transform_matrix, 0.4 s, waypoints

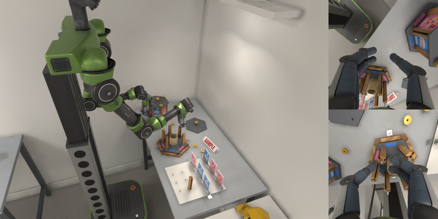R 555 71 1020, -1 2 -100, 2 -100 -2, 30, tips 0 -24 145, 12 23 146, -12 23 146. L 345 268 1013, 0 0 -100, 76 65 0, 29, tips 0 24 145, 12 -23 147, -12 -23 147. Base. Camera 151 -1021 2020, 20 77 -60, 97 -24 1
right matrix: 1.000 0.015 -0.011 0.555 0.015 -1.000 0.019 0.071 -0.011 -0.019 -1.000 1.020; gripper: 0.030; thumb: 0.000 -0.024 0.145; index: 0.012 0.023 0.146; middle: -0.012 0.023 0.146
left matrix: -0.646 0.763 -0.001 0.345 0.763 0.646 0.004 0.268 0.003 0.002 -1.000 1.013; gripper: 0.029; thumb: 0.000 0.024 0.145; index: 0.012 -0.023 0.147; middle: -0.012 -0.023 0.147
base: 0.000 0.000 0.000

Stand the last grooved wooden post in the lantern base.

right matrix: 0.961 -0.277 -0.007 0.532 -0.277 -0.961 0.011 -0.082 -0.010 -0.008 -1.000 1.031; gripper: 0.034; thumb: 0.000 -0.026 0.145; index: 0.012 0.025 0.146; middle: -0.012 0.025 0.146
left matrix: -0.646 0.763 0.000 0.345 0.763 0.646 0.005 0.268 0.004 0.003 -1.000 1.013; thumb: 0.000 0.023 0.145
